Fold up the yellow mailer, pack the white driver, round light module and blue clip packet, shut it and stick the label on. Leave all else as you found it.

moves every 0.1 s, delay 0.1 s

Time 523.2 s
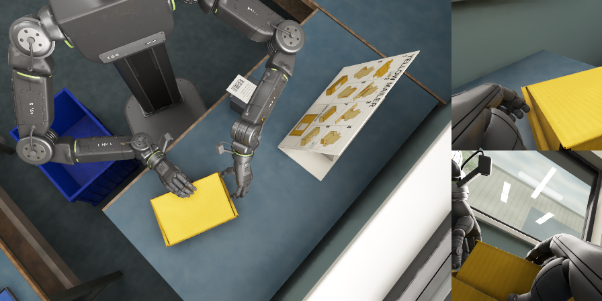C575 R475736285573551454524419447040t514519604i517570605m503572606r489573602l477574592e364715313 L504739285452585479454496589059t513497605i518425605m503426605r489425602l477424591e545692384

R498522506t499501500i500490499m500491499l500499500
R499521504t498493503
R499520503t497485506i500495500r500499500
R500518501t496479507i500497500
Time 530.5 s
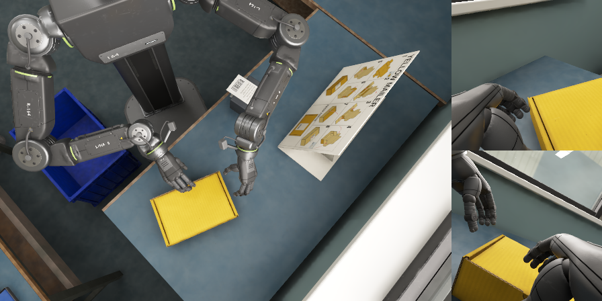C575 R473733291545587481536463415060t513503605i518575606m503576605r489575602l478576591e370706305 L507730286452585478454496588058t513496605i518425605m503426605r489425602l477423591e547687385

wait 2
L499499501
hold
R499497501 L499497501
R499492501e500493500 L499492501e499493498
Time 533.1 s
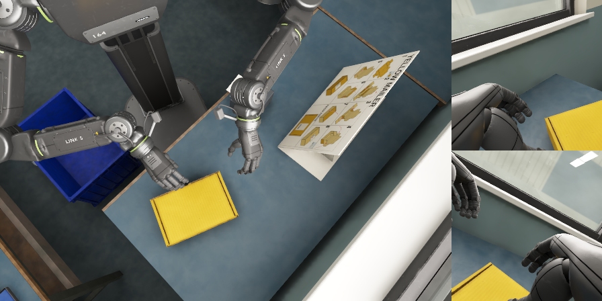C575 R470706287541590486552464422042t513512605i518566606m503566605r489565602l477565592e365675302 L510704298465588468449511585041t513489605i518435605m503436605r489435602l477434592e550662395

R485494481498479510500t500510500i500488500m500489500r500490500l500493500 L507510562487493481500t500497500i500503500l500501500
R485494481498479510500t500510500i500494500m500495500r500495500e485462492 L508510561487493481500t500497500m500501500
R484493480498479510500t500504500i500495500m500496500r500497500l500495500e489460492 L508510562487493481500t500493498i500505499m500503499
R484493481498479509500t500504500e492460493 L508510563487493481500t500498500i500501500m500501500
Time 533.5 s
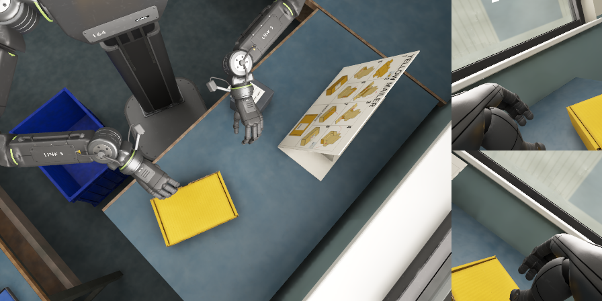C575 R465704281533594493573470439019t513523605i518555606m503555605r489554602l477558592e358663300 L514708318488587453447535577032t513483605i518439605m503439605r489438602l477436592e552663414

R485493482498479509500t500509497i500493498m500496499e497460493 L507510563486493481500i500499500
R485494482498479510500t500502500i500499500m500499500 L507511562486493482500
R485494482497480510500i500501500 L507511560487493482500t500501500m500499500
R488494484498483508500 L506509549490495485500
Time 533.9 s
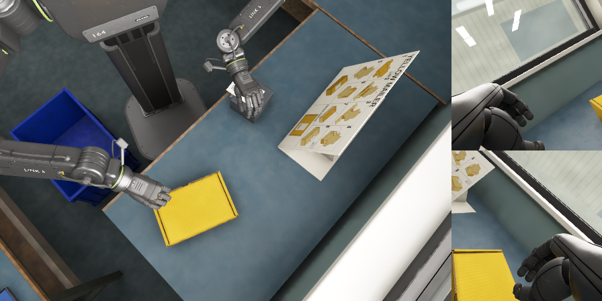C575 R459703275523597497589478459011t513528604i518551605m503552605r489553602l477555592e356650297 L518711338511579439451558566029t513482605i518439605m503440605r489439602l477437592e551661429

R491495488498487506500 L505507538492496488500
R493496492499490505500 L503506529494497491500
R493498493499492504500e505493498 L503505525494497493500
R493498494499492504500 L502504524495497493500e494504514
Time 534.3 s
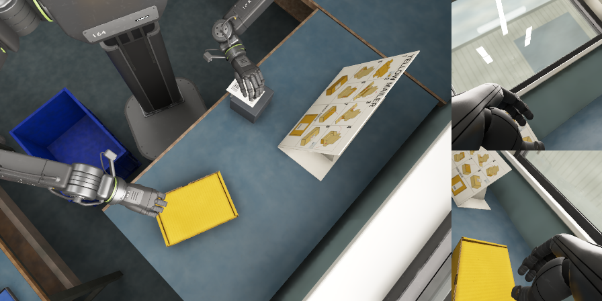C575 R456701271516599498595484474014t513526605i518553605m503552605r489553602l477555592e357643296 L520713351524570433457570557030t513482605i518439605m503439605r489439602l477437592e549660435

R493498494499492504500 L502505525495497493500e489508522
R493497494499491504500 L502505526495497492500e484511529
R493497494499491504500 L503505526494497492500e482511531
R494497493499491504500 L504505526494497492500e480510531
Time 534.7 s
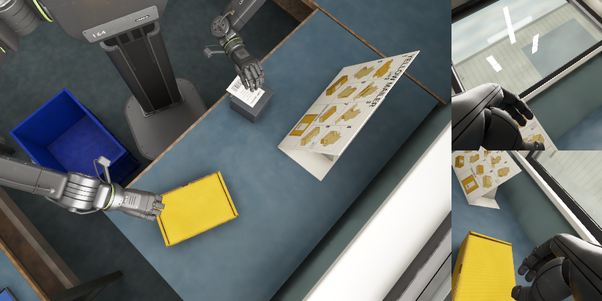C575 R454701268512599498598488484014t513526605i518553605m503552605r489553602l477555592e358642296 L521714359532563429462577551030t513482605i518439605m503439605r489439602l477437592e546662441

R493497492499490505500 L503506529494496491500e476511534
R491497489498487507500 L498509538492495488500e462517545
R488496486498483508500 L489513546490494485500e445525554
R486495484497481509500 L473516547490494486500e429531557
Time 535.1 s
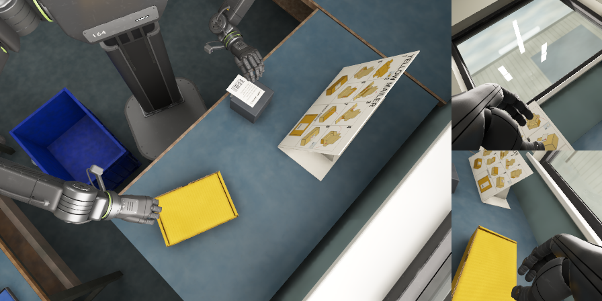C575 R451700265505600498600495497015t513526605i518553605m503552605r489553602l477555592e359642296 L522716369541553426469585543030t513482605i518439605m503439605r489439602l477437592e539665453

R486494485498481509500 L457518541492495489500e420532551
R490496490498486506500 L444519532e417529541
L441521525498499497500e418523531
R498499498 L448531517e430523516
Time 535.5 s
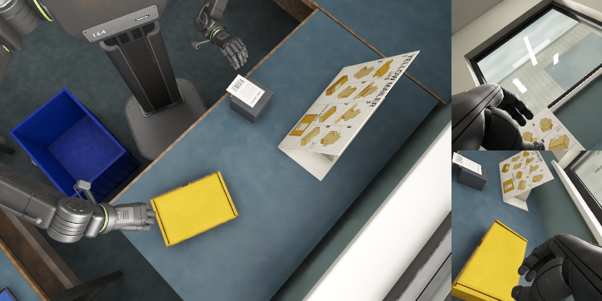C575 R447699260497600496599503517015t513526605i518553605m503553605r489553602l477555592e364643294 L509722382551541424477591534030t513482605i518439605m503439605r489439602l477437592e514675471

L463542509e441526503
L490549496e462532489
L511547486
L517532486
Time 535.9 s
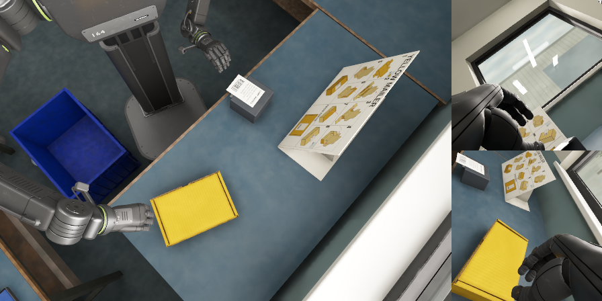C575 R446698260497600496598504518015t513526605i518553605m503553605r489553602l477555592e364643294 L499735385552540424478592533030t513482605i518439605m503439605r489439602l477437592e493684474

L512515492501500501500
L504504498
hold
hold
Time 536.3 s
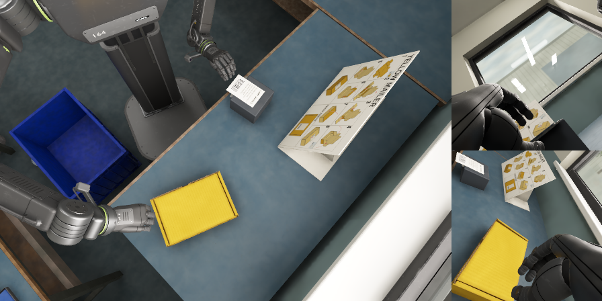C575 R447699260497600496598504518015t513526605i518553605m503553605r489553602l477555592e364643294 L503741381551541424478591534030t513482605i518439605m503439605r489439602l477437592e492690470

hold
hold
hold
L499499502
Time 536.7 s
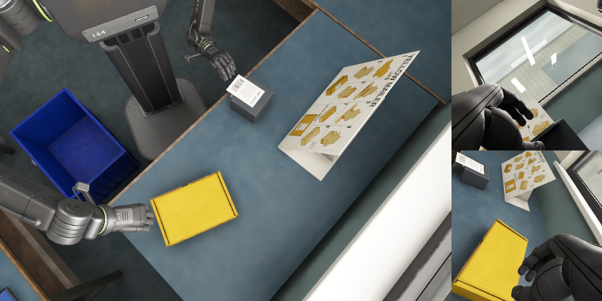C575 R447699260497600496598504517015t513526605i518553605m503553605r489553602l477555592e364643294 L503741381551541424477591534030t513482605i518439605m503439605r489439602l477437592e492690470

hold
hold
hold
L501500500t500499500r500501500
L507501496t500495500i500504500m500505500r500505500l499505500
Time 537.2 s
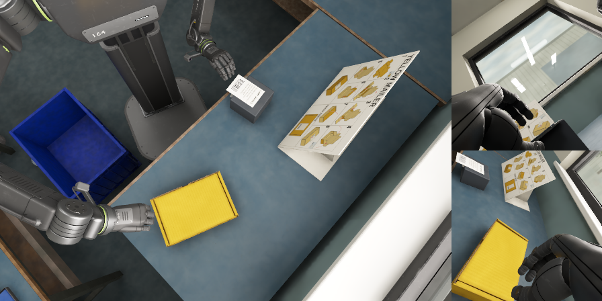C575 R447699260497600496598504517015t513526605i518553605m503553605r489553602l477555592e364643294 L503741382551541424477591534030t513482605i518439605m503439605r489439602l477437592e492689470

L514502491
L519503487t500495500i500504500m500505500r500505500l500505500
L520503486t500496500i500504500m500505500r500505500l500505500
L515502490t500496500i500504500m500505500r500505500l500505500
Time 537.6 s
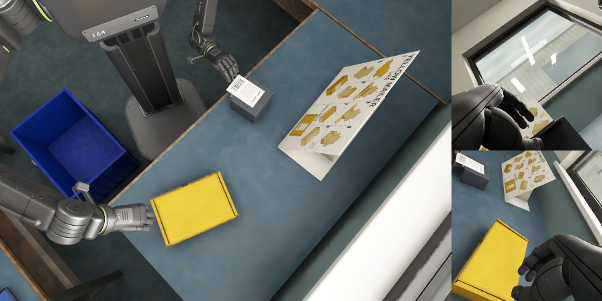C575 R447699260497600496598504517015t513526605i518553605m503553605r489553602l477555592e364643294 L506742379551541424478591534021t513477605i518443605m503444605r489443602l477441592e494691469

Lt500496500i500504500m500505500r500505500l500505500
Lt500496500i500505500m500505500r500505500l500505500
Lt500495500i500505500m500505500r500505500l500505500
Lt500495500i500505500m500505500r500505500l500505500
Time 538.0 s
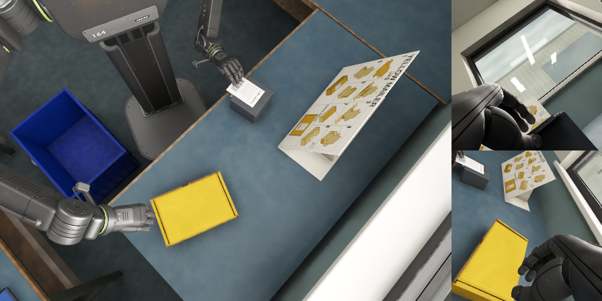C575 R447699260497600496598504517015t513526605i518553605m503553605r489553602l477555592e364643294 L510742376551541424478591534012t513473605i518448605m503450605r489449602l477447592e496692467

Lt500495500i500505500m500505500r500505500l500505500
Lt500495500i500505500m500505500r500505500l500505500
Lt500495500i500505500m500504500r500504500l500504500
Lt500498499i500503500m500501499r500504500l500504500
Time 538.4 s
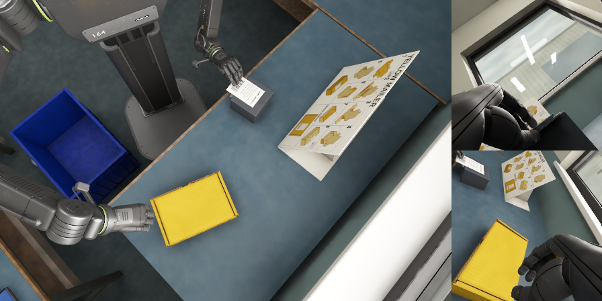C575 R447699260497600496598504517015t513526605i518553605m503553605r489553602l477555592e364643294 L510742376551541424477591534001t513468605i518454605m503455606r489455602l477453592e496692467

L500499501t500492497i499502498m500502498r500504500l500504500
L499494501t501487494i499505497m501504497r501503499
L498487501t502484494i499506497m501505498r501504498
L499479501t501486494r501505498
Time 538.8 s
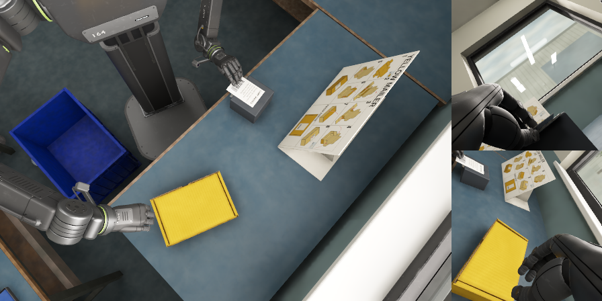C575 R447699260497600496598504517015t513526605i518553605m503553605r489553602l477555592e364643294 L510742376551541424478591534000t513466604i517455605m503456605r489458603l477458592e496691467

L500471500i500507497r501504498e504484512
L502461500t501488495i500508497m500505498r500502499e506479514
L503454499499500500500t501489496e507475516
L503446499
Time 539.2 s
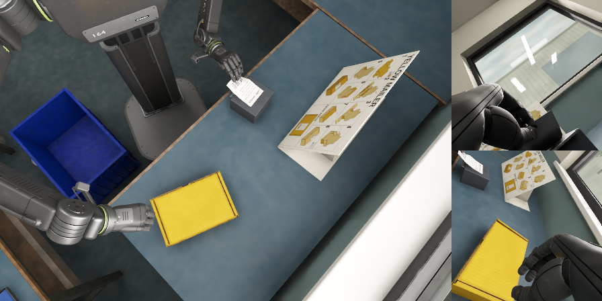C575 R447698260497600496598504517015t513526605i518553605m503553605r489553602l477555592e364643294 L510733376551541425477591535000t513464603i518455605m504456605r490462601l477459592e497686471

R500500501 L502445499
L501458499
hold
hold
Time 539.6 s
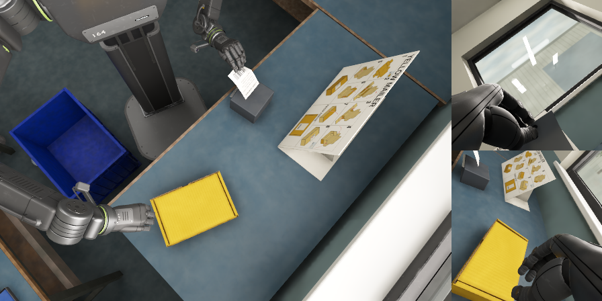C575 R447699260497600496598504517015t513526605i518553605m503553605r489553602l477555592e364643294 L511716376551542425477591535000t513464604i518455605m503456605r489461601l477459592e501677476

hold
hold
hold
R500505501 L498499479499503500500
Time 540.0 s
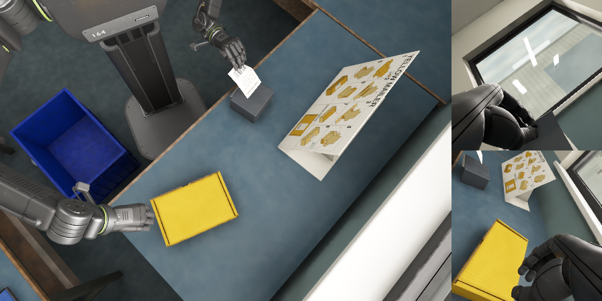C575 R447699260497600496598504517015t513526605i518553605m503553605r489553602l477555592e364643294 L511714375551541424477591534000t513464604i518455605m503456605r489461601l477459592e501676477

R500511501 L497498457500506500500
R500517501 L495497439500509500500
R499519500 L495496433500510500500e499544467
R499518501 L494496433500510500500
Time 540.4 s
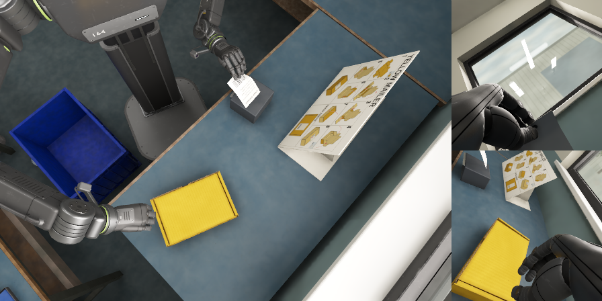C575 R447702260497600496598504517015t513526605i518553605m503553605r489553602l477555592e365644294 L510714364547541422479591535000t513464604i518455605m503456605r489461601l477459592e501684472

R499517501 L494496433500510500500
R499517502500500501500 L493496434500510500500
R499518501 L492497434500510500500
R500518502 L488498434501511500500
